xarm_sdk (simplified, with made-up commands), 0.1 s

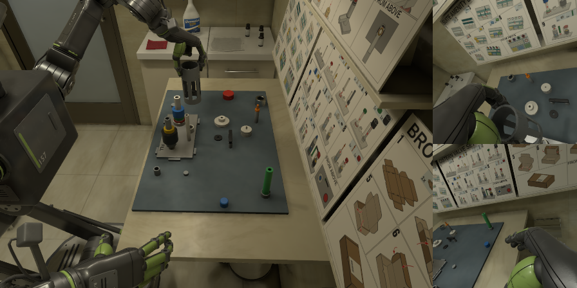R 401 -279 180, -1 82 -57, 100 1 -1, 96, tips 15 -12 123, 21 106 124, 4 106 125, -13 107 122, -28 104 102. L 463 232 272, 1 0 -100, -79 -61 0, 50, tips 15 -13 124, 24 -78 125, 6 -78 125, -10 -42 56, -22 -42 51. Base. Camera 563 -555 674, -2 74 -67, 100 2 0
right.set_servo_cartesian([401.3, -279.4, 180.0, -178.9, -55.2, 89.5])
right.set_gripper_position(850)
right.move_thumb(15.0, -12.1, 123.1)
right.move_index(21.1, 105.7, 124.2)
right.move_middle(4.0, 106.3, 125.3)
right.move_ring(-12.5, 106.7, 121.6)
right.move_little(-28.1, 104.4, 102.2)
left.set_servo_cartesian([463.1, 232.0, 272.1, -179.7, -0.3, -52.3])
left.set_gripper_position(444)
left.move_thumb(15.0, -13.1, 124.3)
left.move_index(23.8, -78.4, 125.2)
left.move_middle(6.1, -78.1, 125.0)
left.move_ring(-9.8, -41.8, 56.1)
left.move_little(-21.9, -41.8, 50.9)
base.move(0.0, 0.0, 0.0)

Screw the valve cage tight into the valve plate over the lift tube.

right.set_servo_cartesian([401.3, -279.4, 180.0, -178.9, -55.1, 89.4])
right.move_thumb(14.9, -12.0, 123.1)
left.set_servo_cartesian([427.8, 266.6, 270.5, -179.7, 0.2, -40.8])
left.set_gripper_position(315)
left.move_thumb(15.9, -31.3, 122.0)
left.move_index(22.8, -69.1, 124.1)
left.move_middle(6.1, -68.7, 123.0)
left.move_ring(-10.8, -43.6, 55.2)
left.move_little(-21.6, -41.9, 50.8)
